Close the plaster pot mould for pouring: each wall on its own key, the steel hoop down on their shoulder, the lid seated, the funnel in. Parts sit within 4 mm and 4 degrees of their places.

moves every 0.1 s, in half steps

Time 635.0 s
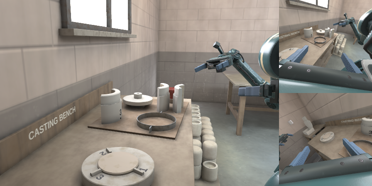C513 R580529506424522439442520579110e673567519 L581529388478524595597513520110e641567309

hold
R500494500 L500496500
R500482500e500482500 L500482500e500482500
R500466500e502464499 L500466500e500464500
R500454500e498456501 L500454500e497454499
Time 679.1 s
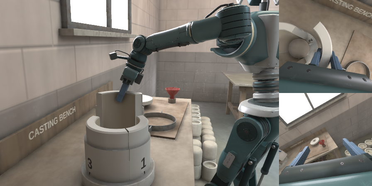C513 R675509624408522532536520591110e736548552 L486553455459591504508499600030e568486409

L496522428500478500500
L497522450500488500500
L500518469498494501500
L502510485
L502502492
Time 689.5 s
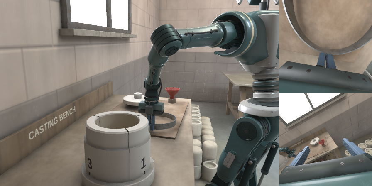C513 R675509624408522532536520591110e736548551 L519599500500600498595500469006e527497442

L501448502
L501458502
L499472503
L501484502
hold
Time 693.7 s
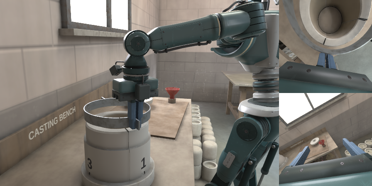C513 R675509624408522532536520591110e736548551 L501555394499600501587500550006e574485407

L500516500
L501512502
L501512502
L501516502
L501518502
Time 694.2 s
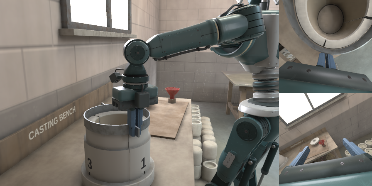C513 R675509624408522532536520591110e736548551 L502560394499600501587500550006e574487408

L501520502
L498522501
L500524500
L501524502
L501520502
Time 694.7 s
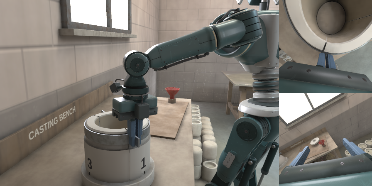C513 R675509624408522532536520591110e736548551 L502567394499600501587500550006e572489408

L500516500
L500514500
L501512502
Le500508500
hold
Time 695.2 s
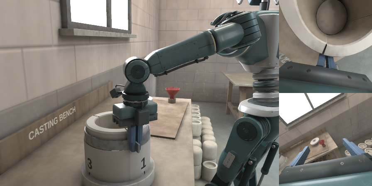C513 R675509624408522532536521591110e736548551 L502571394499600501587500550006e571491408

hold
L501506502497500499516
hold
hold
L504506502503500501500
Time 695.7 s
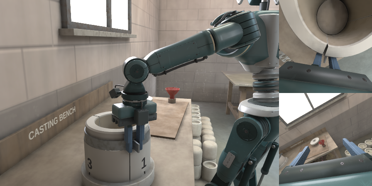C513 R675509624408522532536521591110e736548551 L501571394499600500587501550021e571490408

L504494502
L504470502e510496496
L500440504500500500540
L500418512500500500540
L500424535503500501540
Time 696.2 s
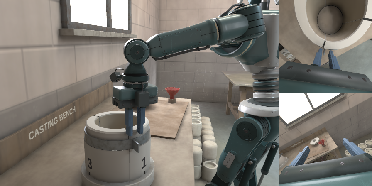C513 R675509624408522532536520591110e736548551 L501557396499600500586501550022e574486407

L501450570506500501540
L500476596507498503540e515490498
L499492606507498503540e511498498
L500498608507498503540
L500500608507498503536
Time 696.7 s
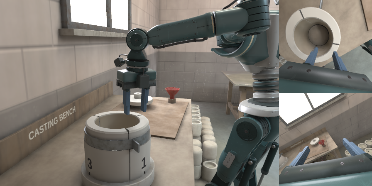C513 R675509624408522532536520591110e736548551 L502552422496600506586500552053e577482407

L500500608507498503500e488500503
L499500609507498503500e483504503
L499502609507498503500e475504506
L499502606507498503500e466508509
L499504609507500503500
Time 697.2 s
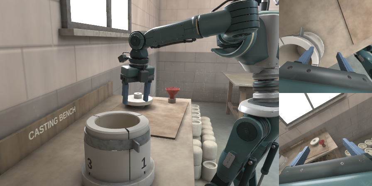C513 R675509624408522532536520591110e736548551 L501552452493599511585500553076e571483409

L499508609507500503500
L499514606507498503500
L501516605507498503500e449516520
L501516605508498505500
L500514608508498505500
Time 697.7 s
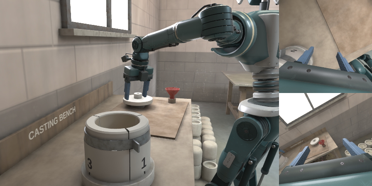C513 R675509624408522532536520591110e736548551 L501556480489598517584500555076e557485414

L500514608507498503500
L498514607507498503500
L499516606507498503500
L499514606505498504500
L499514606506498506500
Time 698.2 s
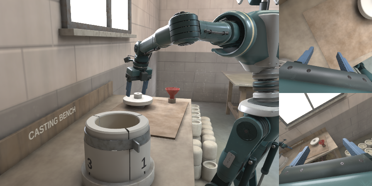C513 R675509624408522532536520591110e736548551 L501560510485597521583500556076e538489428

L499514606508498505500
L501514605507498503500
L501514605505498504500
L500516608505498504500
L500514608508498505500
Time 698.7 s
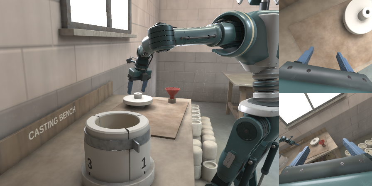C513 R675509624408522532536520591110e736548551 L501564539482595526582500558076e523496449

L499514606508498505500e467518588
L500514603506500506500e473512589
L499512606506500506500e479516592
L501514605507498503500
L501514605507498503500
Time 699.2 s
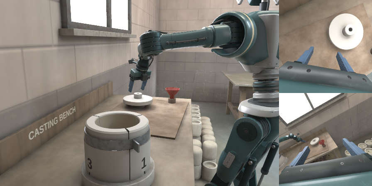C513 R675509624408522532536520591110e736548551 L501568567478592531581500559076e516501474

L501514605505498504500
L501514605506498506500
L500514603506498506500
L499514597507498503500
L499516583507498503500
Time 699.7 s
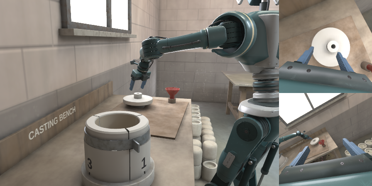C513 R675509624408522532536520591110e736548551 L501572595474590535580500560076e518506500

L498518562
L499518540502500503500
L500514523
L499510510
L498504504
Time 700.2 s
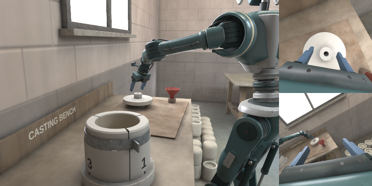C513 R675509624408522532536520591110e736548551 L501575603472589536580500561076e522509510

hold
L500500500
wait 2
L507516503502500499500
L512532504
L509542504
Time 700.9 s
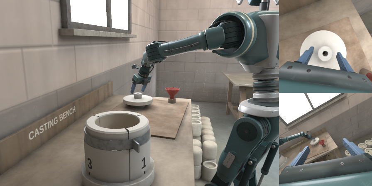C513 R675509624408522532536521591110e736548551 L502580604473589537580499560076e523511511

L502542503
L500536500
L499526498501500502500
L500512500
hold
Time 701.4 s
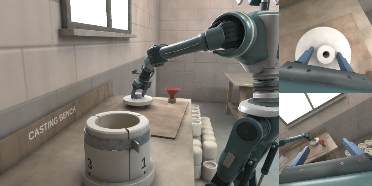C513 R675509624408522532536520591110e736548551 L503587604472589537580500560076e525515512

hold
L500500500500498500460
L500500500500500500460
L500500500500500500460
L500500500500500500460
L500500500500500500460
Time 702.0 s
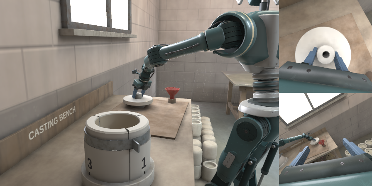C513 R675509624408522532536520591110e736548551 L503587604472589537579500561052e525515512

L500500500500500500490
L500500500500500500490
L500500500500500500490
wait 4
L500486500e496486500
L500470500
L501452502
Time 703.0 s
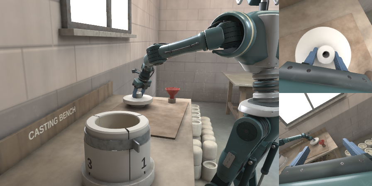C513 R675509624408522532536521591110e736548551 L502585604472589536579500561052e524513512

L502442503503500501500
L503450501
L500466500
hold
hold
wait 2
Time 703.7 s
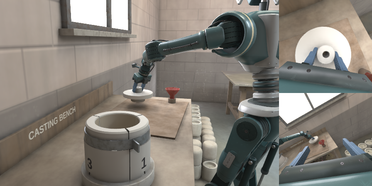C513 R675509624408522532536521591110e736548551 L503577604472589537579499561052e523510511

L497484476501494502500
L492474449501488502500
L485464422500482500500
L485460411502478499500
L483458403501476502500
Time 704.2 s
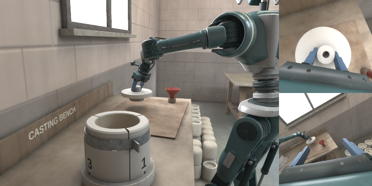C513 R675509624408522532536521591110e736548551 L500572590468589533571499570052e518506498

L484458397500474500500
L482458394500474500500
L481458392500474500500
L482460394500474500500
L484460393501474502500
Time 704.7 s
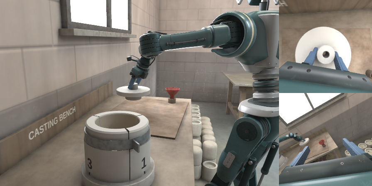C513 R675509624408522532536520591110e736548551 L495563562461589525552499585052e516501474

L484460393501474502500
L482462391500474500500
L482462391500472500500
L482464391498472501500
L482464391498474501500
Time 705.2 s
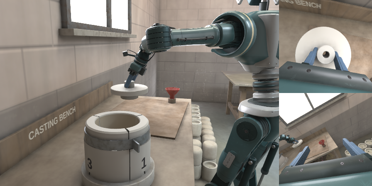C513 R675509624408522532536520591110e736548551 L490554533456589514530499595052e522495450

L484466390500472500500
L484466390501472502500
L486468389498474501500
L484468390498474501500e551486434
L484468390500472500500e554492439
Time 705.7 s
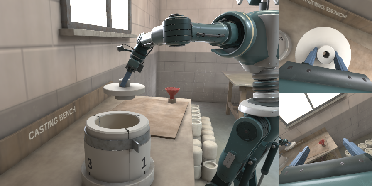C513 R675509624408522532536520591110e736548551 L486547503454589503505499600052e535490431

L485468392500472500500e557494444
L485466392499474503500
L487468391499474503500
L486466393500474500500
L486470393500472500500
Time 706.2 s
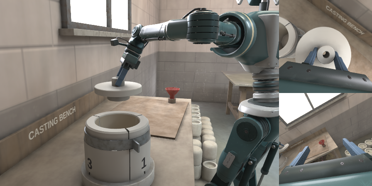C513 R675509624408522532536520591110e736548552 L481540474456589492480499598052e550488418

L486474393498472501500e546498472
L487480391498472501500e542502477
L488486392498474501500e536498482
L489490401498476501500e529496487
L490490415501478502500e524498490
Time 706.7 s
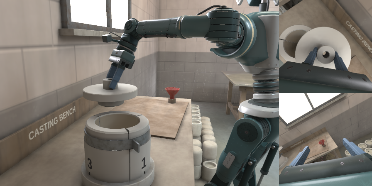C513 R675509624408522532536520591110e736548552 L477538445459589480456500590052e561487412

Re497496495 L494490436501484502500e516500492
L496490455498490501500
L500490477498494501500
L503494489500496500500
hold
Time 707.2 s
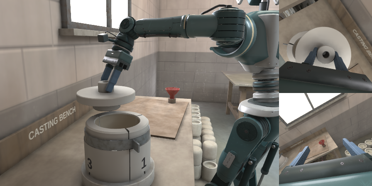C513 R675509624408522532536520591110e736548551 L476537434461589477448500585052e564487411

hold
L501492502498500501500
hold
L504492500
L513492487
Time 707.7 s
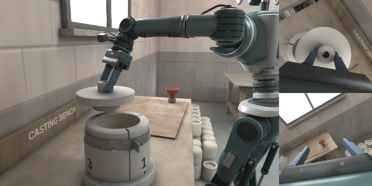C513 R675509624408522532536520591110e736548551 L475537433461589476448500585052e564487411

L523494472
L532496457
L537496449
L539496448498500501500e550506486
L534500456e545506489
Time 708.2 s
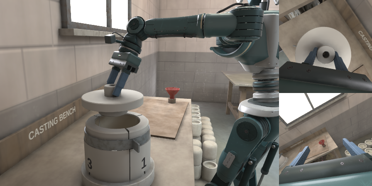C513 R675509624408522532536520591110e736548551 L483538422461589476448500585052e575487407

L523508469
L512512485
L505512497
L504510500
L503508501
